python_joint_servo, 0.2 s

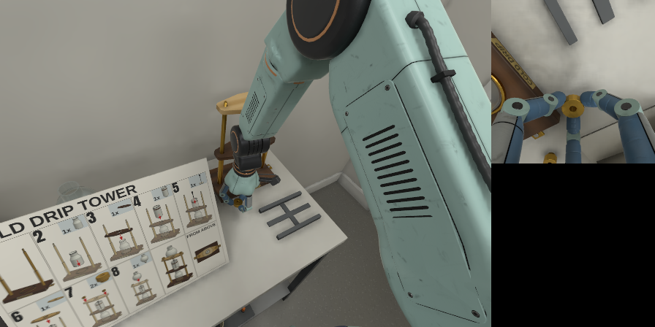R joints 8 45 108 3 20 -129, 445 -67 48, 0 0 -100, -48 88 0, 22, tips 0 -19 146, 16 9 146, -17 10 146. Torso joints 285. Base. Camera 118 194 657, 54 -43 -72, -51 -85 13
arm.servo_j([0.138, 0.785, 1.880, 0.048, 0.354, -2.252])
arm.gripper.move(0.022)
arm.move_thumb(0.000, -0.019, 0.146)
arm.move_index(0.016, 0.009, 0.146)
arm.move_middle(-0.017, 0.010, 0.146)
torso.move(0.285)
base.move(0.000, 0.000, 0.000)

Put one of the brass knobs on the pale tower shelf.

arm.servo_j([0.129, 0.669, 1.916, 0.036, 0.434, -2.301])
arm.gripper.move(0.008)
arm.move_thumb(0.000, -0.008, 0.142)
arm.move_index(0.001, 0.001, 0.138)
arm.move_middle(-0.002, 0.001, 0.138)
